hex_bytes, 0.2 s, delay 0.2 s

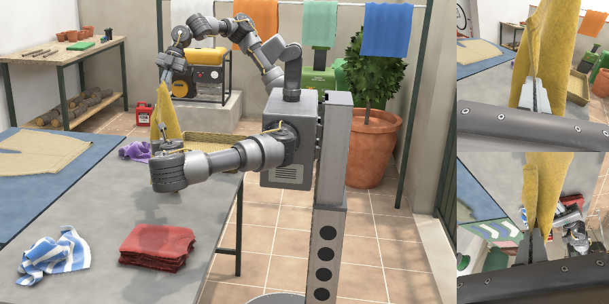R -241 457 1817, -31 83 -47, 94 19 -28, 3. L -235 641 1717, -26 12 96, 97 1 26, 2. Base. Camera 923, 1 37 93, 100 -1 0

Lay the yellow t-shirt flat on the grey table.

80780A7E7800800800FFF83C7F77E07FD7CC7F6FFF800800800
